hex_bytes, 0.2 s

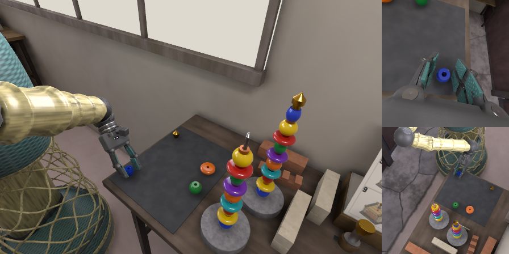R -198 572 487, 46 75 -47, -71 -1 -70, 42. Camera 605, 2 61 79, 100 -3 0

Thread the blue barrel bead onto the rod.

7FA808802800800800C4B
